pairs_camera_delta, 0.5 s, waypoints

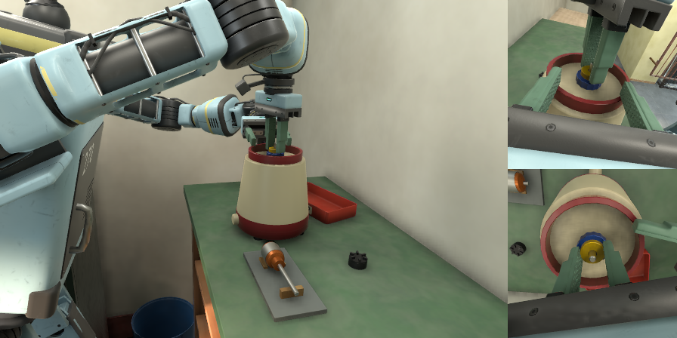R 49 -53 826, -3 95 30, -57 -27 78, 28. L 41 -69 869, 17 44 -88, -98 2 -18, 76. Base. Camera 399, 3 -95 -30

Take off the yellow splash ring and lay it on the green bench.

R: position x=+4 y=-41 z=-14 rotation rx=+0.0 ry=+0.2 rz=+0.1 grip=-27 | L: position x=+0 y=+10 z=+3 rotation rx=+1.5 ry=+0.2 rz=-0.3 grip=+1 | base forward=+0 left=+0 turn_left=+0.0
